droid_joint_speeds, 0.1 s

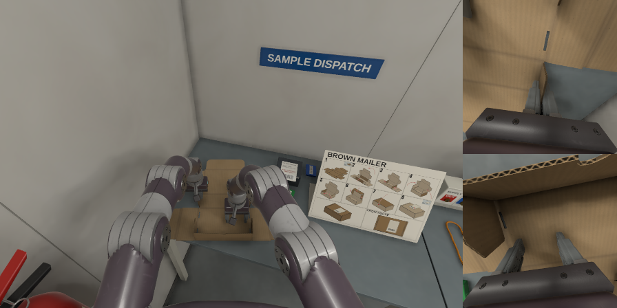R joints -23 80 -4 71 0 33 20, 513 3 15, -1 0 -100, -5 100 0, 65. L joints -1 74 16 45 1 38 2, 612 173 36, 12 -2 -99, -3 100 -2, 7. Torso joints 773. Base. Camera 22 4 873, 72 3 -69, 4 -100 0

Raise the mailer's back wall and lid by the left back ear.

[0.00, 0.00, 0.00, 0.00, 0.00, 0.00, 0.00, 0.30, -0.02, -0.56, 0.36, 0.56, 0.00, -0.36, 0.01, 0.94, 0.000, 0.000, 0.000, 0.00]
